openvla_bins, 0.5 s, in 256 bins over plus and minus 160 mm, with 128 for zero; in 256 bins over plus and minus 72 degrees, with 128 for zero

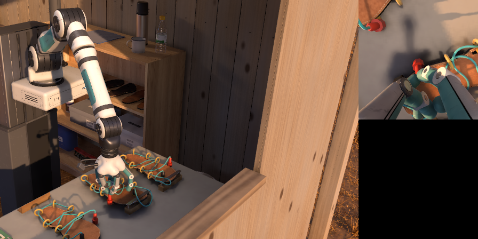R -243 252 1538, -5 90 42, 52 -34 79, 63, tips 0 25 109, 8 -1 146, 16 22 108, -39 53 147, -4 -1 145. Base. Camera 975, 7 -90 -43

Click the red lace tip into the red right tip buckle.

129 122 123 128 128 128 100 128 128 128 126 128 127 128 128 128 128 128 128 120 127 129 128 128 128
